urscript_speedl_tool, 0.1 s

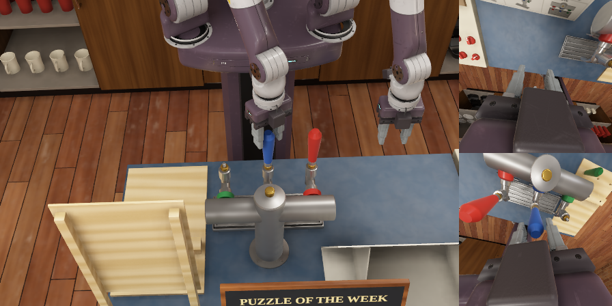R 43 959 851, -1 100 0, -88 -1 -48, 42. L 349 1009 883, 0 100 1, -100 0 1, 44. Base. Camera 1326, -4 76 64, 100 5 0

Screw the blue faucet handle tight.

speedl(in_tool([0.001, 0.004, -0.006, -0.02, -0.07, -2.10]), a=5) # right
rq_move(140) # right
speedl(in_tool([0.000, 0.000, 0.000, 0.00, 0.00, 0.00]), a=5) # left
rq_move(136) # left
set_base([0.000, 0.000, 0.00])
